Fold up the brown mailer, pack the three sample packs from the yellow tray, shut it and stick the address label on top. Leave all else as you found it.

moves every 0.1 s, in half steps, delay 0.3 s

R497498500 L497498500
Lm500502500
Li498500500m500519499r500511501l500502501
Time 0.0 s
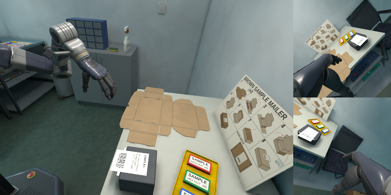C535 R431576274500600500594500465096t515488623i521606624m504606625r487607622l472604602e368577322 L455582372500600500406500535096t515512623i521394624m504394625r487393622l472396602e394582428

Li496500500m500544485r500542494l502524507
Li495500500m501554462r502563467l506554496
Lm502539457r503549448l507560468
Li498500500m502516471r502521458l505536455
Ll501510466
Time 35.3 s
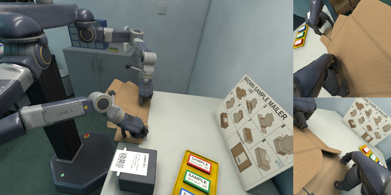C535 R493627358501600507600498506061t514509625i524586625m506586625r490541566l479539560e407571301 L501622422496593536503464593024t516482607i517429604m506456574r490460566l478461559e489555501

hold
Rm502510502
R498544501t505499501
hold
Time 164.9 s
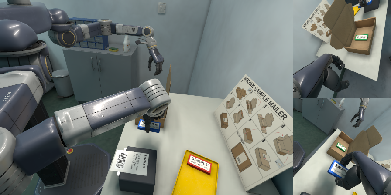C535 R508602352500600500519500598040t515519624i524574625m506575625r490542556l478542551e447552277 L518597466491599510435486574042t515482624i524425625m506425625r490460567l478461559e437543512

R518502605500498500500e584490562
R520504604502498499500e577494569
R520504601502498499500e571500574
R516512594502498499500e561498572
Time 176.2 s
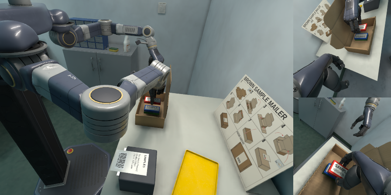C535 R515609403500600500515500599040t515520624i524574625m506575625r490542556l478541551e481551306 L519597467491599510435487574042t515482624i524425625m506425625r490460567l478461559e436543512

hold
hold
hold
hold
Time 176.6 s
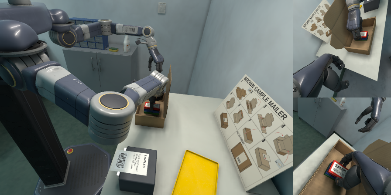C535 R515619404500600500515500599040t515520624i524574625m506575625r490542556l478541551e482556309 L518597467491599510435487574042t515482624i524425625m506425625r490460567l478461559e436543512

hold
R499498496
hold
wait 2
Rt500509499i499495499m500495499
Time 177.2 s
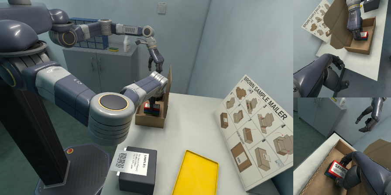C535 R515620404500600500515500599040t515520624i524574625m506575625r490542556l478541551e481556308 L518597467491599510435487574042t515482624i524425625m506425625r490460567l478461559e436543512

Rt501500500i500499500m500499500
Rt500499500i500502500m500501500
Rt500498500i500503500m500503500
Rt500497500i500504500m500504500
Rt500497500i500504500m500504500
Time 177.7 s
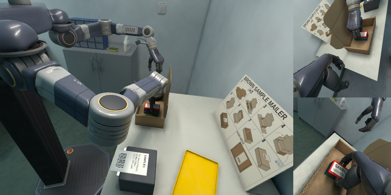C535 R515620404500600501515499599042t515518625i524575625m506575625r490542556l478541551e481556308 L518597467491599510435487574042t515482624i524425625m506425625r490460567l478461559e436543512

Ri500502500m500502500r500499502l500499501
Rr500499504l500499503
R499496498t500499500l501498504
R499494498r500499506l501499505
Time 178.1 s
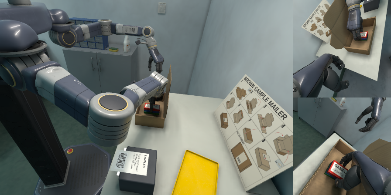C535 R515620404500600501515499599050t515515625i524580625m506579625r490542556l478541551e481556308 L518597467491599510435487574042t515482624i524425625m506425625r490460567l478461559e436543512

R497476497
R494448490r500500504l500500503
R490434472500502500500r500500502e487462472
R482436447500504500500r500500502l500500502
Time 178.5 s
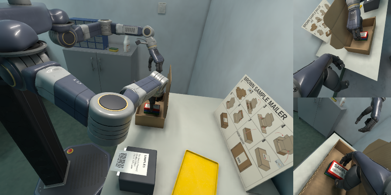C535 R515619404500600500515500599051t515514625i524580625m506580625r490540563l478539556e481556308 L518597467491599510435487574042t515482624i524425625m506425625r490460567l478461559e436543512

R472448427498508501500l501500501 L493496501497492500500
R466464411500510500500 L485494504490480498500
R464474405500512500500e427488426 L480494507485472497500
R465476406501514502500e419486435 L478494508483470499500
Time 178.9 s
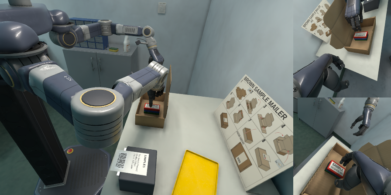C535 R513605395501600500517500599051t515514625i524580625m506580625r490540566l478539559e478549302 L518597467491599509434487574042t515482624i524425625m506425625r490460567l478461559e436543512

R469480417501516502500e422492443 L479494510485468497500
R473482428503518503500e426496456 L479496510485468497500
R481484443505520506500e436496465 L479496510483470499500
R486486459508524506500 L478494508483470499500
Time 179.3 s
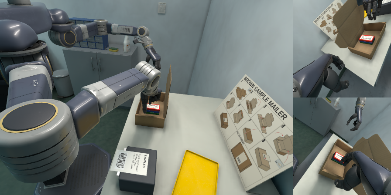C535 R506600375501600501527499596051t515514625i524580625m506580625r490540566l479539559e461546285 L514596468491600497420495560042t515482624i524425625m506425625r490460567l478461559e429544516

R492490475510526505500 L478494508486468499500
R497492487511530507500 L478496508486468499500e458488512
R500494494515532508500 L479494510483470499500
R500494497515532508500 L478494508483470499500
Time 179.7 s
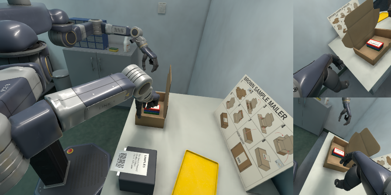C535 R502596364498600506543495590051t515514625i524580625m506580625r490540566l479539559e446545277 L510595469495598483408502539042t515482624i524425625m506425625r490460567l478461559e419544520

R502494499514532507500 L478494508485468497500
R502494499514532507500e478486493 L478494508485468497500
R500494497516532507500 L478496508485470497500e461480504
R500494497516532507500 L478496508486470499500
